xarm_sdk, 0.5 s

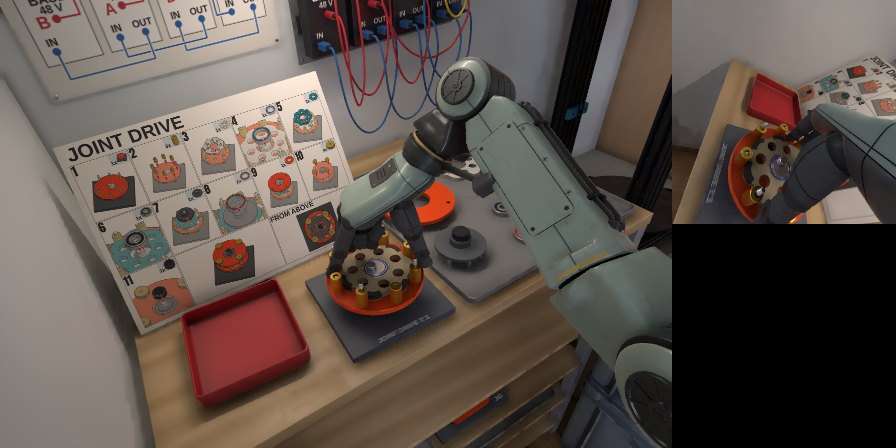R 539 43 76, 1 2 -100, 43 90 2, 82, tips 19 -13 147, 19 123 149, 8 53 90, -13 48 80. Base. Camera 155 265 504, 72 -31 -62, -48 -87 -11
arm.set_servo_cartesian([538.9, 43.2, 75.8, 178.7, -0.2, 154.5])
arm.set_gripper_position(602)
arm.move_thumb(19.3, -13.1, 147.4)
arm.move_index(19.2, 122.5, 149.1)
arm.move_middle(8.1, 52.7, 89.9)
arm.move_ring(-13.4, 48.4, 79.6)
base.move(0.0, 0.0, 0.0)

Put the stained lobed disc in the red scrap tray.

arm.set_servo_cartesian([538.0, 43.4, 74.8, 178.7, -0.1, 154.5])
arm.set_gripper_position(544)
arm.move_thumb(19.3, -8.1, 148.4)
arm.move_index(19.2, 116.5, 150.2)
arm.move_middle(8.1, 52.7, 90.0)
arm.move_ring(-13.5, 48.5, 79.9)
base.move(0.1, 0.0, 0.0)
